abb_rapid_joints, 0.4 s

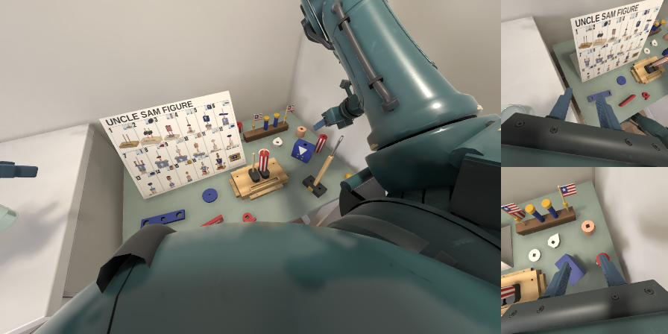R joints 114 11 126 104 110 56 -117, 425 -540 166, 53 -6 -85, -12 -99 0, 54. L joints 109 74 -97 118 -82 63 4, 466 253 332, 43 -37 -82, -65 -76 0, 45. Torso joints 393. Base. Head -29 52. Camera 96 -36 574, 54 -30 -78, -48 -88 0
T_ROB_R: MoveAbsJ [114.3,10.7,126.4,103.8,110.3,55.6,-117.4], vmax, fine, tool0;
T_ROB_R: g_MoveTo 54.2;
T_ROB_L: MoveAbsJ [109.1,74.1,-96.8,117.8,-82.4,63.3,4.2], vmax, fine, tool0;
T_ROB_L: g_MoveTo 44.6;
Set_torso [392.9];
Set_base [0.0,0.0,0.0];
Set_head [-28.7,51.6];

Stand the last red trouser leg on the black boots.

T_ROB_R: MoveAbsJ [108.6,13.4,129.8,99.5,118.7,47.0,-109.6], vmax, fine, tool0;
Set_base [0.0,-0.1,0.0];
